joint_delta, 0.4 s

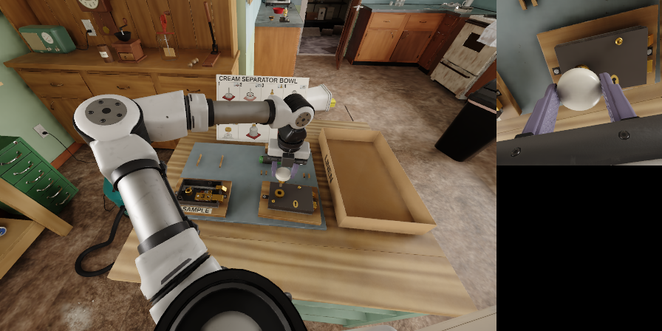R joints -31 110 90 117 73 81 -65, 616 -210 152, 1 0 -100, -35 -94 0, 49. Torso joints 641. Base. Camera 248 -17 613, 67 -14 -73, -21 -98 0

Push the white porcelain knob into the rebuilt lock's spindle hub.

R487497505538512486480490 B500500500
